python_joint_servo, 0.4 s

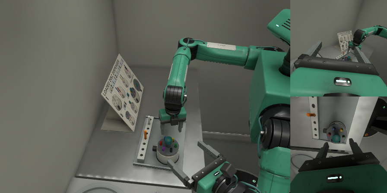R joints 92 0 -92 96 -88 88 158, 461 140 986, 1 0 -100, -89 -46 0, 70. L joints 0 36 66 137 -72 83 -15, 358 428 1217, 80 -59 -7, -60 -80 -3, 110. Torso joints 634. Base. Camera 330 859 1777, 26 -73 -63, -95 -31 -2
right.servo_j([1.614, 0.006, -1.608, 1.669, -1.539, 1.530, 2.757])
right.gripper.move(0.070)
left.servo_j([-0.005, 0.635, 1.154, 2.384, -1.251, 1.454, -0.264])
left.gripper.move(0.110)
torso.move(0.634)
base.move(0.000, 0.000, 0.000)

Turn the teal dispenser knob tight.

right.servo_j([1.680, 0.074, -1.537, 1.804, -1.455, 1.589, 2.828])
left.servo_j([-0.005, 0.635, 1.153, 2.383, -1.252, 1.454, -0.265])
